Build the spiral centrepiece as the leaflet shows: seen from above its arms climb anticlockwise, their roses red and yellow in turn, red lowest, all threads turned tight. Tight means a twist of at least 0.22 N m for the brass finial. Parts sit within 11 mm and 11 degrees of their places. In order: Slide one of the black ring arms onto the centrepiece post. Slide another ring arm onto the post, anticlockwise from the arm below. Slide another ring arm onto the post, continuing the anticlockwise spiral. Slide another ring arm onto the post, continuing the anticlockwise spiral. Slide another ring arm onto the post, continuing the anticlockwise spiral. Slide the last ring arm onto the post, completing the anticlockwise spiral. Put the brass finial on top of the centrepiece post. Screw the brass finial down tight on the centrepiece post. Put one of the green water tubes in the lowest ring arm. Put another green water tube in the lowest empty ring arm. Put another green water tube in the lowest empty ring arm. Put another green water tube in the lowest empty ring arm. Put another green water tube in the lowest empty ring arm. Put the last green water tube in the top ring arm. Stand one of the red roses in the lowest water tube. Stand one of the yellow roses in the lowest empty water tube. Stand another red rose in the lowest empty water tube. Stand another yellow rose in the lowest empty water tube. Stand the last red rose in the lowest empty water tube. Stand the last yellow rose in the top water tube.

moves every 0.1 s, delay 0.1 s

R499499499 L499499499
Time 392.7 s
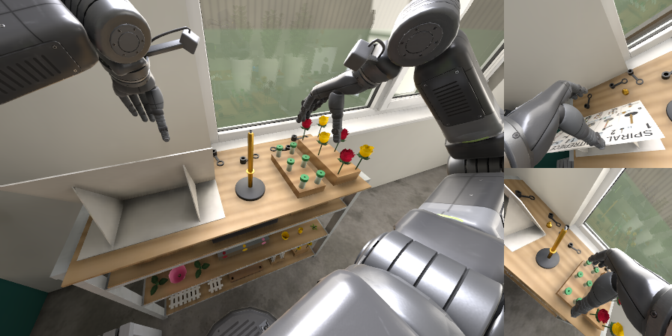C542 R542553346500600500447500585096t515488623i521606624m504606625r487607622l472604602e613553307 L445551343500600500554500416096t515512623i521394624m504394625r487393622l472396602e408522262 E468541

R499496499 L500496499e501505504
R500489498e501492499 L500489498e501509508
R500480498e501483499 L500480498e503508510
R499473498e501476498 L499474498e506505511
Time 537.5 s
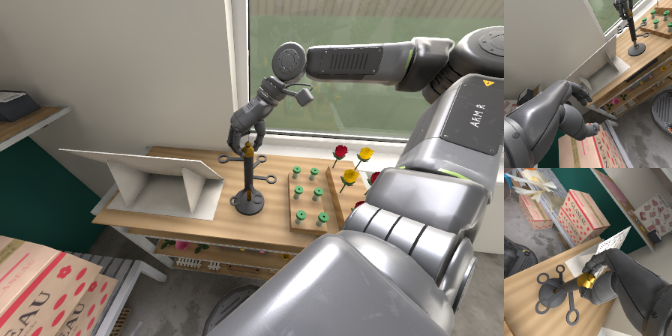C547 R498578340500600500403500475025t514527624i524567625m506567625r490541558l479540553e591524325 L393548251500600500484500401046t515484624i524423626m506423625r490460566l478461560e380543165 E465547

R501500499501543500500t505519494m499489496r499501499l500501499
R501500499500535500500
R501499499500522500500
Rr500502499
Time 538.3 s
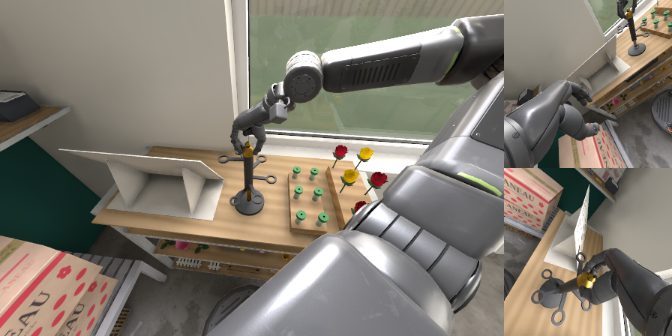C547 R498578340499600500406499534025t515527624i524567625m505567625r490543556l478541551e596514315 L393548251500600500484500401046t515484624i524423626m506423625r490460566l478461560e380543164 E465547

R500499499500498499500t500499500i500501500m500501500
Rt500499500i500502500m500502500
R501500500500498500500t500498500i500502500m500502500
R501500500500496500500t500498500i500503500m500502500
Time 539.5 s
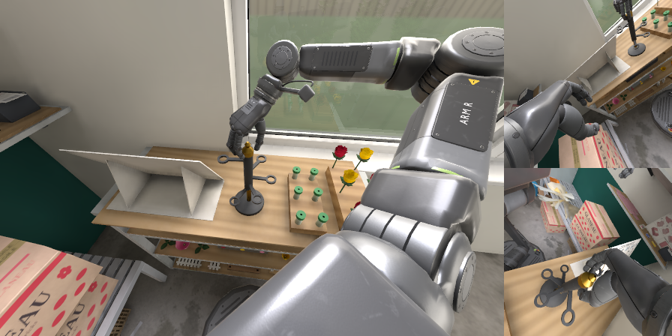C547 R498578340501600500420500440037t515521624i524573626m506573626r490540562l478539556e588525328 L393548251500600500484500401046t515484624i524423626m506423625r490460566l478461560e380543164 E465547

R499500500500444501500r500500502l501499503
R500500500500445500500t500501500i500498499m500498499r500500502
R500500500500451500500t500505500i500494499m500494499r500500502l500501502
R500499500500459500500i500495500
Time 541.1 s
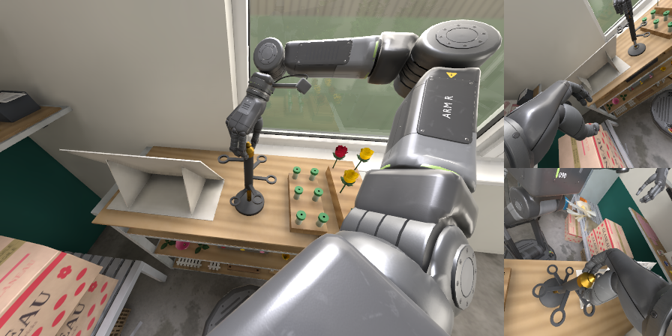C547 R498578340501600500428501430025t513526624i524566625m506566625r490540560l479540555e581523332 L393548251500600500484500401046t515484624i524423626m506423625r490460566l478461560e380543164 E465547

R501500499500554501500t505519495r500501497l500501498
R501499499500551500500
R501499498500547500500l500501498e515486478
R500500498501541500500r499501498l500501498
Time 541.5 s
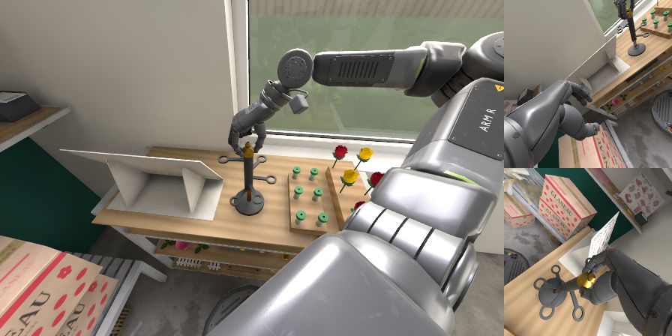C547 R498578340500600500400500497024t514527624i524566625m506566625r490541558l479541553e595525323 L393548251500600500484500401046t515484624i524423626m506423625r490460566l478461560e380543164 E465547

R500499498501531500500
R501499498500517500500
Rt505519495r500502499
hold
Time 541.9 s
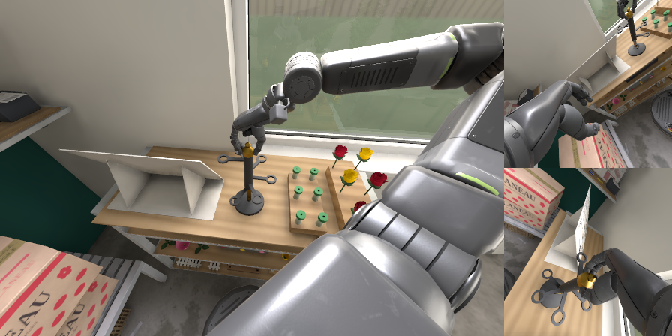C547 R498578340500600500406500533024t514527624i524566625m506566625r490542556l478542551e596517316 L393548251500600500484500401046t515484624i524423626m506423625r490460566l478461560e380543164 E465547

hold
Rt505516496i499491498m500492497
R500499499500499499500t502507499i500496499m500496499
R500500498500498499500t500499500i500500499m500501500r500499500
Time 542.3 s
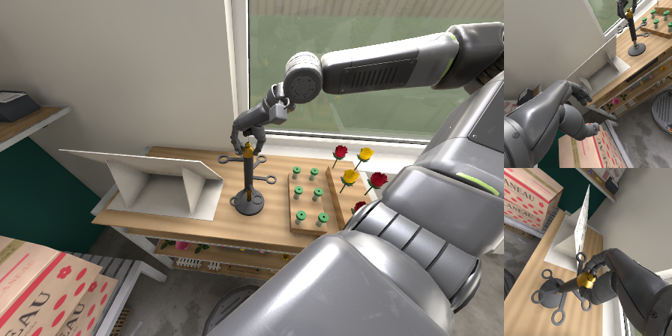C547 R498578340500600500406500534025t514527624i524567625m506566625r490543555l478542551e596517316 L393548251500600500484500401046t515484624i524423626m506423625r490460566l478461560e380543164 E465547

R500500498i500501500
R501500498500498500500t500498500i499502500m500502500
R501500499501496500500t500498500i500502500m500502500
R500499500501485500500t500496500i500504500m500504500
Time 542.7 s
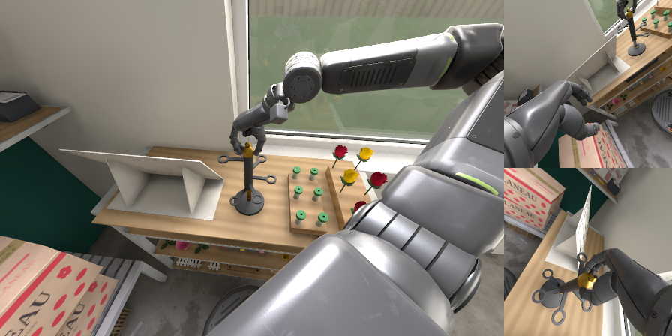C547 R498578340500600500405500531030t514524624i524569625m506569625r490542556l478542551e596517316 L393548251500600500484500401046t515484624i524423626m506423625r490460566l478461560e380543164 E465547

R500499500500473499500t501497500m500504500r500500503l500499501
R500500501500461500500m501504499r500499503l501498505e495527520
R501500502500454500500t501499500m501502500r500498507l500498504
R501500502500449500500m501500500r500500505l501498504
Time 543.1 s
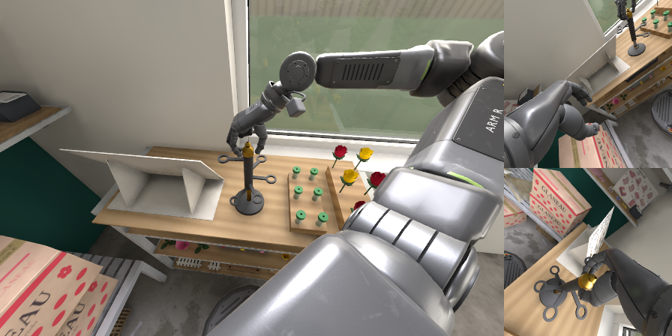C547 R498578339500600500401500490037t514521624i524572625m506574625r490542558l478540554e596524322 L393548251500600500484500401046t515484624i524423626m506423625r490460566l478461560e380543165 E465547

R499499502500447500500m500499500r500499503l501498503
R498499501499444500500r500500502l501499503
R498499500499444500500r500500502
R499500500500445501500r500500502
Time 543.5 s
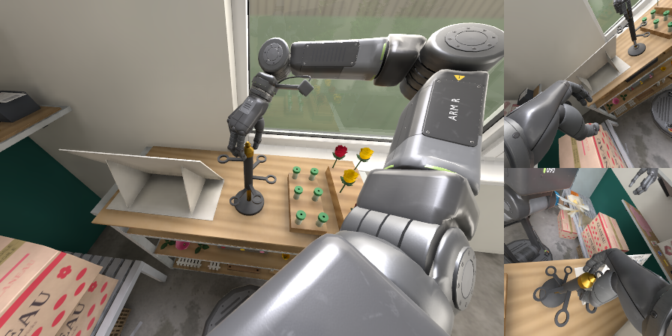C547 R498578340501600500435500424037t515521624i524572625m507573625r490541563l479538558e583524331 L393548251500600500484500401046t515484624i524423626m506423625r490460566l478461560e380543164 E465547

R500500500500446501500t500501500i500498500m500499500r500500503l500501502
R501499500500452500500t500505500i500495500m500493500r500499502
R501499500500460500500i500495500m500495500
R501500500500475500500t500504500i500495500m500495500
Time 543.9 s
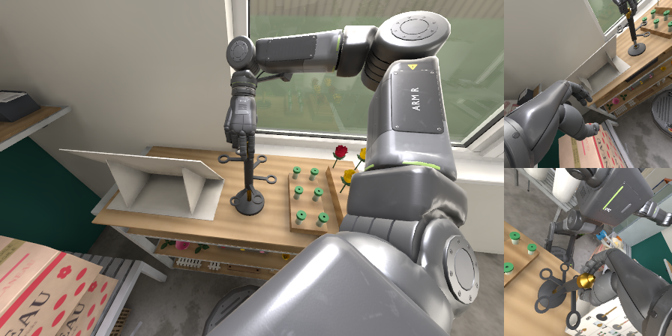C547 R498578340500600500500500400031t515523624i524569625m507569625r490540566l479539560e566521337 L393548251500600500484500401046t515484624i524423626m506423625r490460566l478461560e380543164 E465547

Rt500499500i500495500m500495500
R501500500500497500500t500506499i499497499m500498499r500500499l500500499
Rt501514497i499495498m500495498r500500497l500500497
R501500500501510500500t502522494i499492498m499493497l501500497
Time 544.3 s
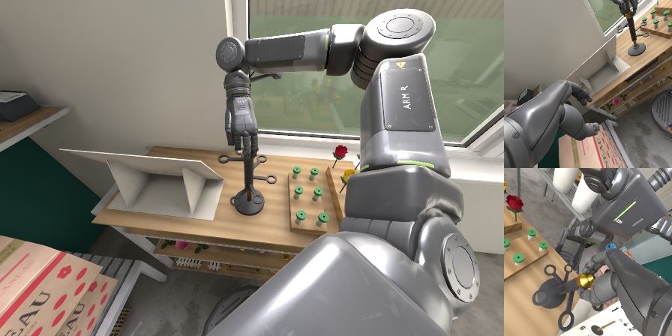C547 R498578340500600500517500401028t515524624i524566625m507566625r490540566l479539559e561520339 L393548251500600500484500401046t515484624i524423626m506423625r490460566l478461560e380543165 E465547

R501499500500524499500i499492498r500500497
R501499500500539500500i499491498m499491497r500500497l501501497
R501499499500550500500r500500497
R502499499501556501500m500490497r500500497
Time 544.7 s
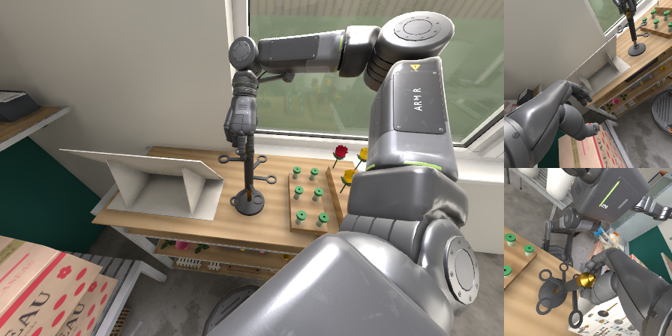C547 R498578340500600500478500403025t515526624i524566625m506567625r490540562l479540556e567521337 L393548251500600500484500401046t515484624i524423626m506423625r490460566l478461560e380543164 E465547

R502500499500557500500r500500497l500500498
R501500499500557500500
R501499499500556500500r500501497l500500498
R501499499500553500500
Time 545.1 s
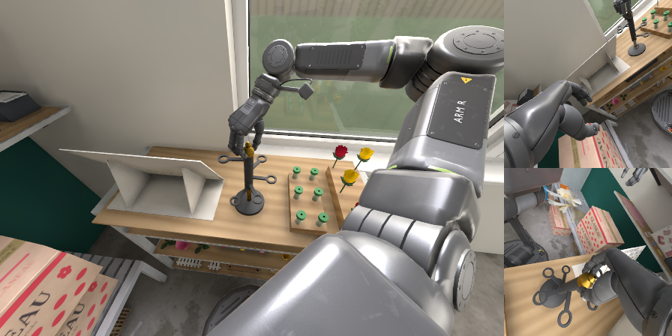C547 R498578340501600500415500448025t514526624i524566625m506567625r491540559l479540553e586524329 L393548251500600500484500401046t515484624i524423626m506423625r490460566l478461560e380543164 E465547

R501500499501550500500
R500500499501545500500i498491497r499501499l500501499
R501499499501540500500e506477481
R501499499500530500500
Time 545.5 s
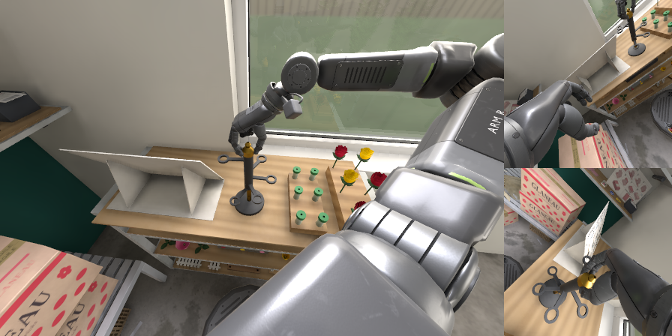C547 R498578340500600500401500514025t514526624i524565625m506567625r490541557l479541552e596524321 L393548251500600500484500401046t515484624i524423626m506423625r490460566l478461560e380543164 E465547

R501499500500516499500r500502499l500501499
hold
hold
Rt503515496i499493498m500491497
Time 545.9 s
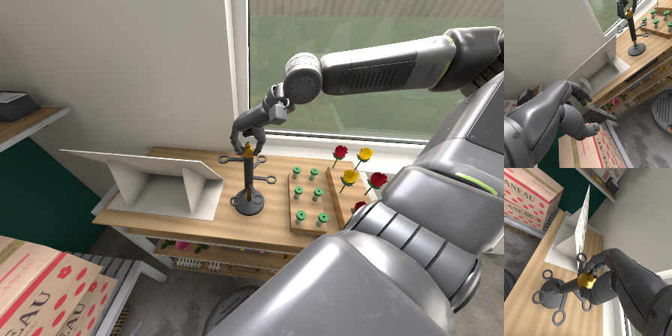C547 R498578340499600499406500534025t514527624i524566625m506567625r490543556l478542551e597518317 L393548251500600500484500401046t515484624i524423626m506423625r490460566l478461560e380543164 E465547

R501499500501499499500t501506499i500497499m500497499
R501500499501498499500t500499500i500501500m500501500r500499500
Rt500499500m500501500
R501500500500498500500t500498500i500502500m500502500
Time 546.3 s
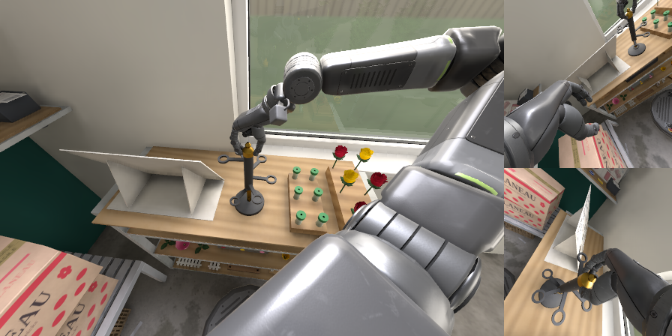C547 R498578339500600500405500532027t514525624i524567625m506569626r490542556l478542551e596518317 L393548251500600500484500401046t515484624i524423626m506423625r490460566l478461560e380543164 E465547

R501499501500496500500t500498500i500502500m500502500
R501499501500486500500t500496500i500504500m500503500
R500499501500474500500
R500500502500462500500m500502500r500499502l500499501e494525519
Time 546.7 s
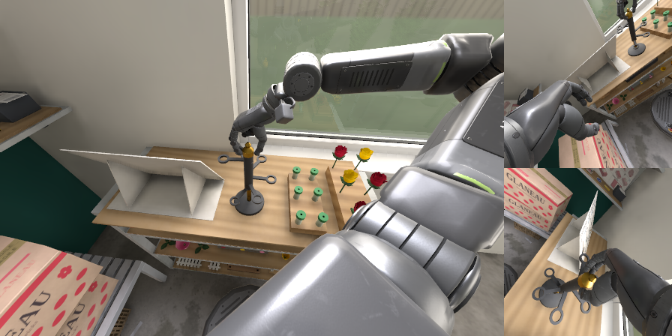C546 R498578340500600500402500519033t514523624i524570625m506572626r490542556l478542551e597521318 L393548251500600500484500401046t515484624i524423626m506423625r490460566l478461560e380543165 E465547

R500500502500454500500t501499500i500501500r500497503l501497503
R500500502500449500500i500501500r500499506l500499504
R499499501500446500500l500499503
R499500500500445500500r500500503l500500506
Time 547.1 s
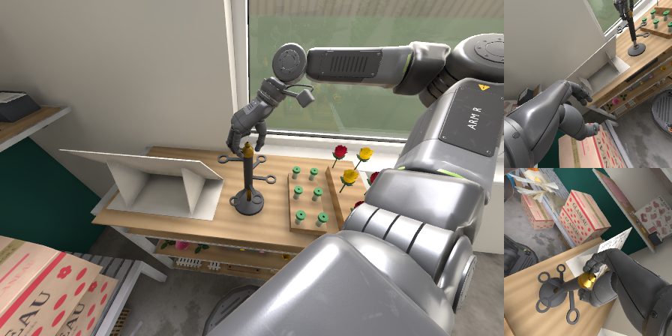C547 R498578340500600500410500456036t514521624i524572625m506573626r490540560l478540554e591526326 L393548251500600500484500401046t515484624i524423626m506423625r490460566l478461560e379543164 E465547

R499500500500445500500r500500502
R499499500500444500500r500500502
R499499500500445500500t501501500i500499500m500497499r500500504
R500500500500452500500t501504500i500495500m500494499
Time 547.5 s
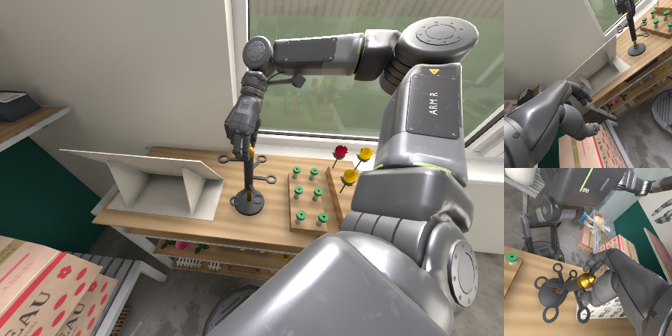C547 R498578340500600500468500405037t514521624i524572625m506573626r490540563l478540559e575522335 L393548251500600500484500401046t515484624i524423626m506423625r490460566l478461560e380543164 E465547

R500500500500461500500
R501499500500475500500t500504500i500495500m500495500
R501499500500489500500t500498500i500495500m500496500
R502500500500497500500t500501500i499499500m501500500
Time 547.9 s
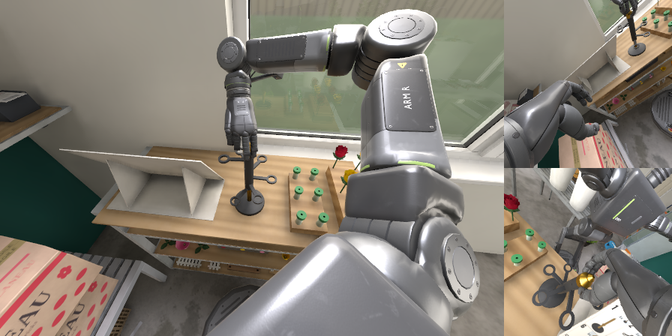C547 R498578340500600500515500401028t515524624i524568625m506567625r490540566l478540559e562521339 L393548251500600500484500401046t515484624i524423626m506423625r490460566l478461560e380543164 E465547

R502500500t500509498i499496499m500498499r500500498l501500499
R502500501500510499500t501517496i499493497m500494497r500500497l501500497
R501500501500524500500t502519495i499491497m499492497e517498494
R502499500500539500500t503519495i499490497m499491497r500500497
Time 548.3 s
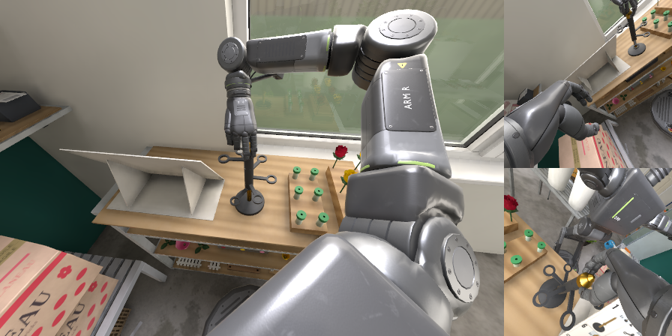C547 R498578340500600500507500400025t514526624i524567625m506566624r490540564l479540557e562521339 L393548251500600500484500401046t515484624i524423626m506423625r490460566l478461560e380543164 E465547

R502499499500550500500r500500497l500500498
R502499499500555500500l500500498
R502499499500556501500r500500497l500501498
R502499499501556501500
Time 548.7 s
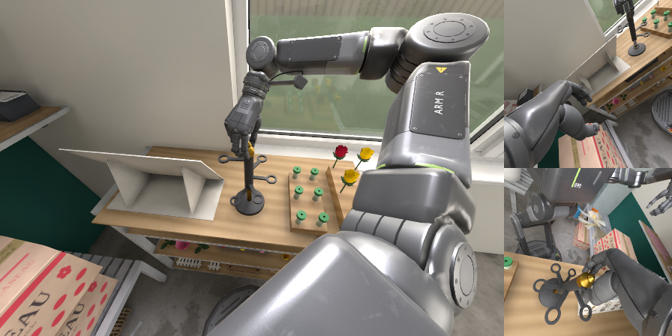C547 R498578340501600500441500419024t513526624i524566625m505565624r491540561l479540555e576521333 L393548251500600500484500401046t515484624i524423626m506423625r490460566l478461560e380543164 E465547

R502500498500557500500t505518495r500500497l500501498
R501500498500554500500
R501499498500550500500
R501499498500545500500r499501499l500501498
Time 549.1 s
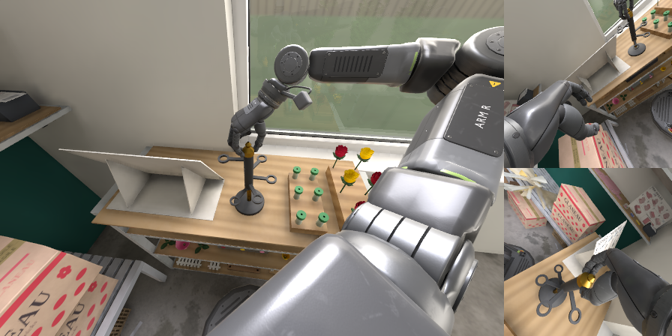C547 R498578340500600500401500483024t513527624i524566625m505565625r491540558l479541553e593524324 L393548251500600500484500401046t515484624i524423626m506423625r490460566l478461560e380543164 E465547

R500499498500540500500
R500499498501531500500
R500499498501516500500t506518495r500501499
hold
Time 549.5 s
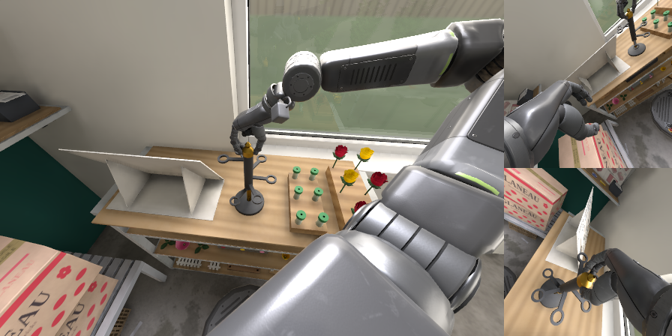C547 R498578340500600500405500532024t513527624i524566625m505565625r490541557l478542551e596516316 L393548251500600500484500401046t515484624i524423626m506423625r490460566l478461560e380543164 E465547

hold
Ri498490497r500502499
hold
hold
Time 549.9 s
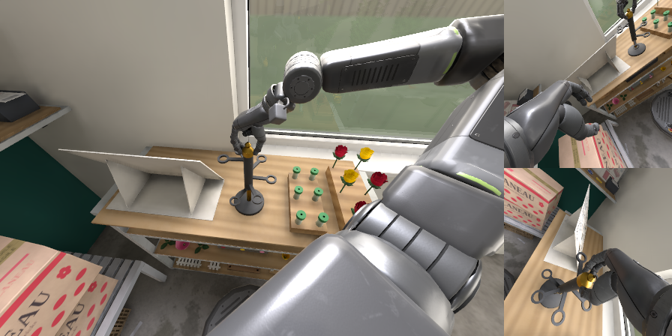C547 R498578340500600500406500534024t514527624i524567625m505565625r490542556l478542551e595514315 L393548251500600500484500401046t515484624i524423626m506423625r490460566l478461560e380543164 E465547

Rt504514497i499491498m501494498 L504502502t500502500i500498500m500498500
R500499498500499500500t502505499i500497499m500498499 L510506507501498499500
R500500498500498500500t500499500i500501500m500501500r500499500 L519513515500496499500m500498500
R500500499t500499500i500501500 L527518522500494498500
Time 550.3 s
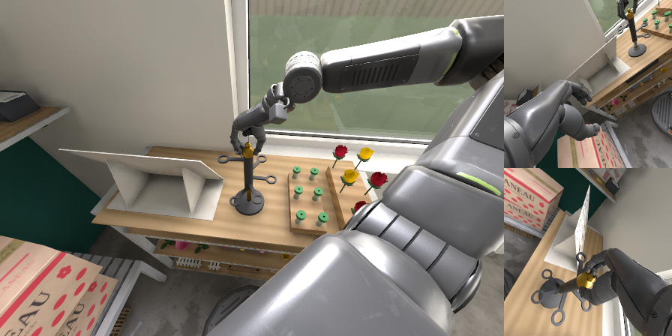C547 R498578340499600500406499533026t514526624i524567625m506566625r490543556l478542551e595514315 L396550253501600500485501401050t515486624i524421626m506421625r490460566l478461560e379542165 E465547

R501500499500498499500t500498500i500502500m500502500 L534522527500494498500
R501500499500496499500t500498500i500502500m500501500 L537525530501493497500
R500500499500486499500t500497500i500503500m500502500 L540526531501493497500e494482528
R500500500500473500500t500498500m500502499 L539525531501492497500e494479532
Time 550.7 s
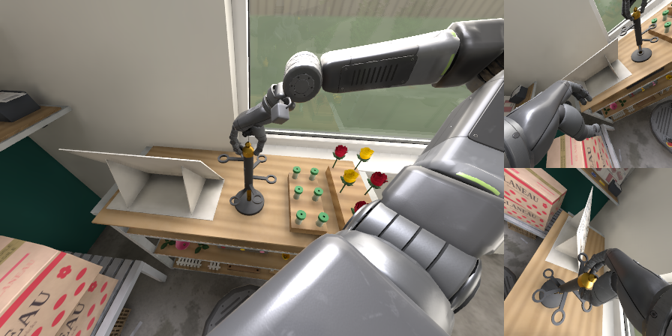C547 R498578339500600500404500529031t514524624i524570625m505569625r490542556l478542551e596516316 L410559265504600500495501400050t515486624i524421626m506421625r490460566l478461560e377539172 E465547

R500500501500461500500e498532522 L538524530501492498500e495479538
R501500502500454500500r500500501 L536524530501493497500e496481542
R501500502500450500500t501499500m501502500r500500503l500499501 L536525530500493497500
R499498501500446501500i500501500m501502501r500499504l501498505 L537525531501493497500
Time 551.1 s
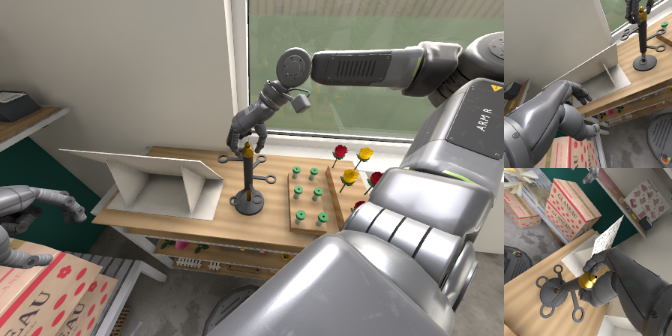C547 R498578339501600500404501473034t514522624i524571625m505571624r490542556l478542551e594526323 L425570277507600502505501400050t515486624i524421626m506421625r490460566l478461560e374531187 E465547

R498499500500445501500r500499507l500498504 L537526530501492497500
R498499500500445500500 L538526530501492497500
R499500500500445500500r500499504l500500502 L539526530501492497500e516490568
R499500499500445500500t501501500i500499500m500499500r500500503l501499504 L539526530501492497500e521495568
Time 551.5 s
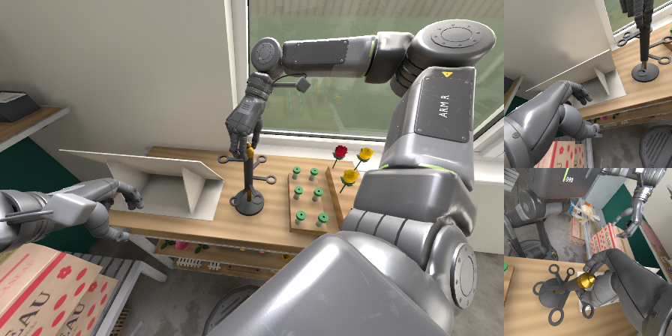C547 R498578340500600500449500414036t514521624i524572625m506573625r490541563l478540555e579523332 L441581290510599503515501401050t515486624i524421626m506421625r490460566l478461560e376524212 E465547

R500499499500452500500t501504500i500496500m500495500 L539526530501492497500e524501566
R500498499500461500500 L539525529501492497500e528508564
R500499498500476500500i500496500m500495500r500500501l500500501 L539525528501492497500e531512559
R500499498500489500500t500503500i500496500m500495500 L539526528501492497500e533516555
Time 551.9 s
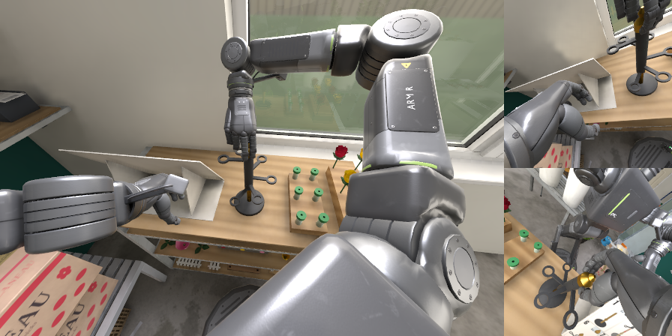C547 R498578340500600500510500400029t515525624i524569625m506569625r490541566l479539559e563521337 L457592302514599505526501403050t515486624i524421626m506421625r490460566l478461560e386524239 E465547

R501499498500497500500t500498500i500495500m500501500 L539527529501492497500e536519551
R501499499t500501500i499499500m500499500 L539527529501493497500e538521546
R500500499501510500500t500509498i499497499m500495498r500500498l500501499 L537527528501493498500e539524541
R500499499501524500500t501514497i499495498m500492497r500500497l501500497 L535527527501493498500e538524535
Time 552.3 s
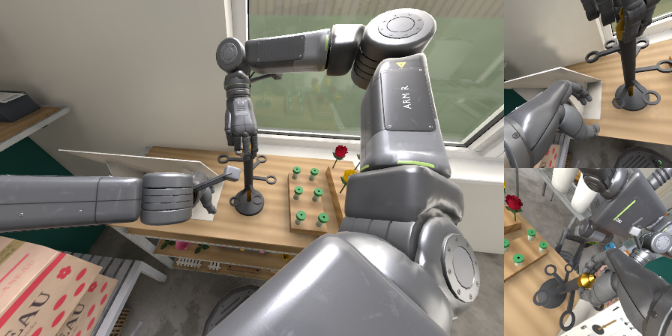C547 R498578339500600499514499401029t515524624i524567626m506568626r490540566l479539559e560520338 L473603315517598507536500407050t515486624i524421626m506421625r490460566l478461560e401531260 E465547

R500499498500539500500t501510498m500494498 L529525522501494498500e529527526
R500499498500549500500t501511498m500493498r500500497l501501497 L521520514e519531517
R500499498500555500500t502512497i499494498m500491497r500500497l501500497 L511517507501498499500e507534509
R499498498500556500500t502514496i499493498 L505515503e503534504
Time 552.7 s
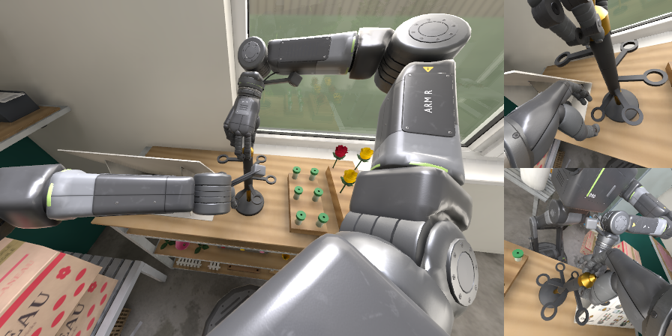C547 R497578339500600500459500409025t515527624i524566625m506568625r490540563l479540556e571521335 L484613323519598508542500409050t515486624i524421626m506421625r490460566l478461560e413542271 E465547

R499499498500557500500t502516495i498492498m499489496r500500497l500500498 L502514501e501530502
R500499499501557500500l500500498 L502512500t500498500i500502500m500501500e501523501
R500498499501554500500r499500497 L501507499t500494500i500505500m500505500
R499499499500550501500i499491498l500501498 Li500505500
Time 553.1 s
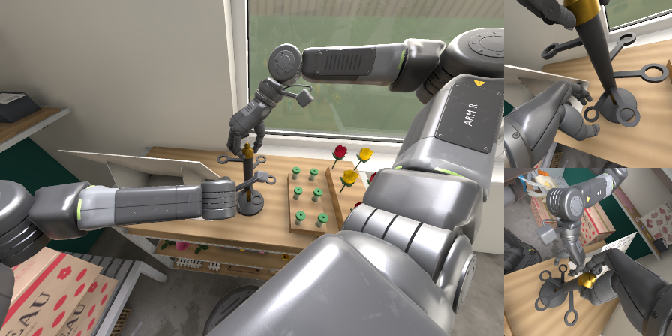C547 R497579339501600500406501466025t516527623i524567625m506568625r491540559l479539553e589524326 L486619324519598509543500410049t515485624i524422626m506421625r490460566l478461560e413555273 E465546

R499499499500545501500 Li500505500m500505500
R499498499500539500500r500501498e505477481 Lt500496500i500504500m500504500
R499498499500530500500 Lm500502500r500500499
R500498499500516500500r500501499l500501499 Lt499500500
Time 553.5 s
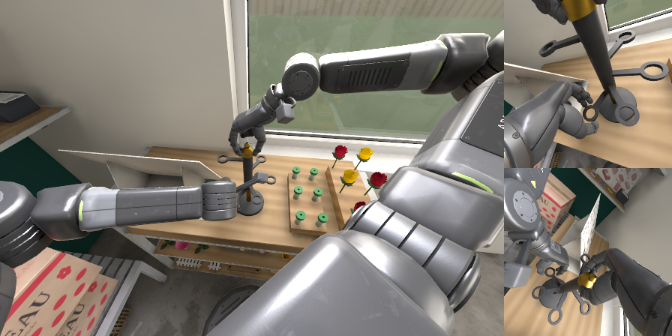C547 R497579339500600500403500525025t516527623i524566625m506567625r490541557l479540552e596520318 L486619324519598509543500410037t515479624i524428626m506427625r490460566l478461560e413555273 E465547

Lt500498500i500502500m500501500
Rr500502499 Lt501491498i499505499m500505499r500500498l501499498
Lt501486497i499507498m500507498r500500497
Lt500501500i500498500m500499500r500500501l500500501
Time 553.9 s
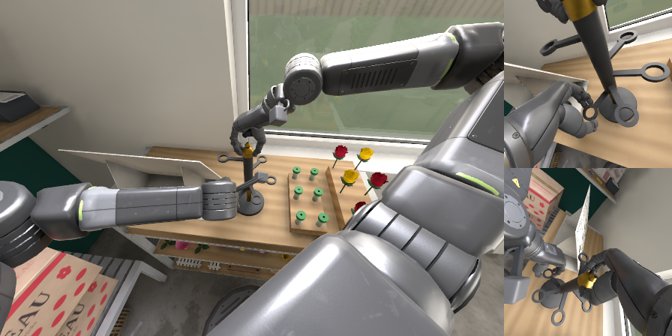C547 R497579339499600500406499533025t516527623i524566625m506567625r490542556l478541551e596517315 L486619324519598509543500410030t515475624i523431625m506430625r490460565l479461559e413555273 E465547

Lm500498501l500500501
Lt499504501i500496501
Lt500502501i500499501
L500499498i501500500
L500498497t500499500i500501500
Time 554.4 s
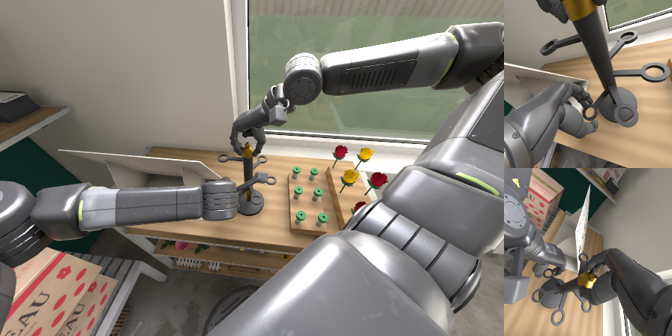C547 R497579339499600500406499533025t516527623i524566625m506567625r490543556l478541551e596517315 L486619324519598509543500410036t515479625i524428626m506428626r490460566l479461559e413555273 E465547

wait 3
Rt500509498i499496499m500494498
R500499499500499499500t500501500i500499500m500499500
Rt500499500i500501500m500501500
R500499499500498499500t500499500i500501500m500502500
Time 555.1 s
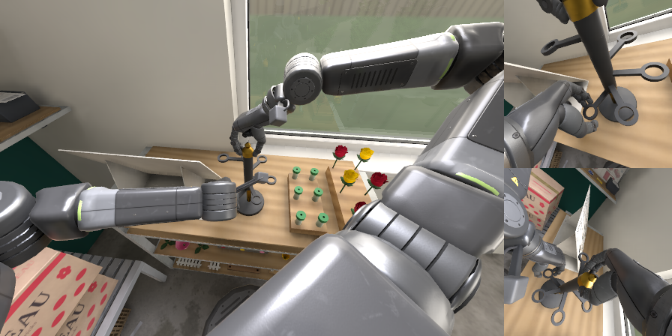C547 R497579339500600500406500533026t516526624i524567625m506568625r490543556l478541551e596516316 L486619324519598509543500410035t515478624i524429626m506428626r490460566l479461559e413555273 E465547

Rt500498500i500502500m500502500
R499499499500497500500t500497500i500502500m500502500
R499499499500486500500t500497500i500503500m500502500
R499499499500473500500t500498500i500503500m500502500
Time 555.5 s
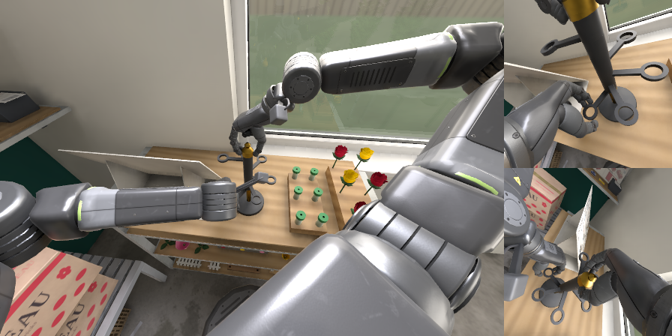C547 R497579339500600500405500530031t516524624i524569625m506570626r490543556l478541551e595517316 L486619324519598509543500410035t515478624i524429626m506428626r490460566l479461559e413555273 E465547

R500499499500461500500r500498503l501498502e498530520
R500499499500454500500t499499501m500501500r500498506l500498505
R499499500500449500500r500499504
R498499499500446500500r500500503
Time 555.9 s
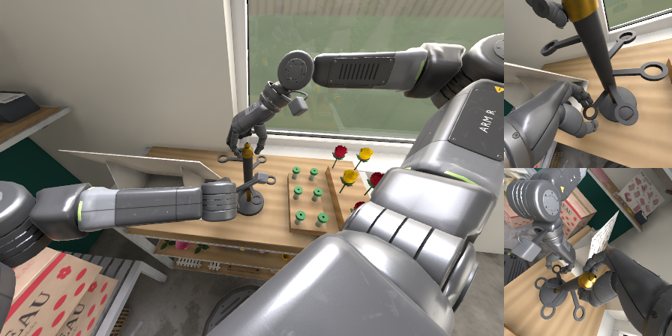C547 R498579339501600500402501482035t516522624i524572625m506572626r490541559l479540553e593526323 L485619324519598509543500410034t515478624i524429626m506428626r490460566l479461559e413555273 E465547

R498499499500444501500t500499500r500500502l500500502
R499499499500444501500
R499499499500445501500r500500502l501500502
R500499498500445500500t500503500i499498500m501498500r500499504l501500503
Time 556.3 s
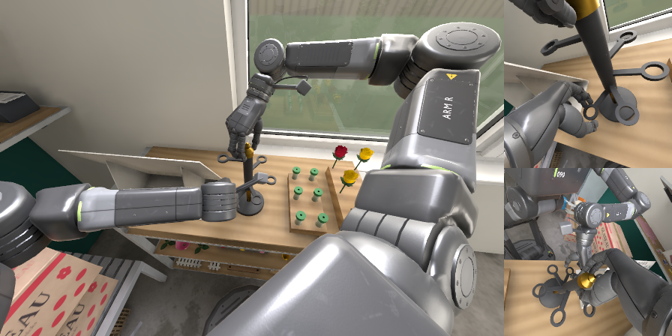C547 R497579339500600500442500419036t515521625i524572625m506573626r490541562l478539556e578523332 L485619324519598509543500410034t515478624i524429626m506428626r490460566l479461559e413555273 E465547

R500499498500451500500t500506500i499495500m501494500
R500498499500461500500i500495500
R500498499500475500500t500505500i500495500m500494500
R500499499501489499500t500502499i500499499m500498499
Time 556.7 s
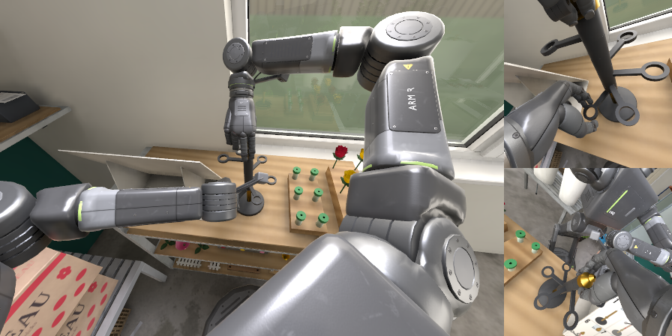C547 R497579339499600499506499400029t515525625i524569626m507568626r490540566l479539559e562521337 L486619324519598509543500410034t515478624i524429626m506428626r490460566l479461559e413555272 E465547

R501500499501497499500t500509498i499495499m500495498r500500499l500500499
Rt501516495i499491497m499492496r500500497l500500497
R501499499500510500500t502520494i499489497m499490496
R500499498500524500500r500500497
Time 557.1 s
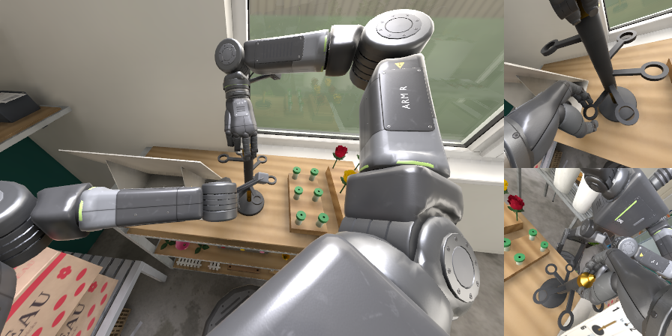C547 R497579339500600500517500401026t515526624i524568625m506567625r490540565l479539558e560521338 L486619324519598509543500410034t515478624i524429626m506428626r490460566l479461559e414555273 E465547

R501499498500539500500m500490497r500500497l501501498
R501499498501550500500r500500497l501501498
R501499498501556500500m500491497r500500497l501501498 L500499498
R501499498500558500500t505518495r500500497l500500498
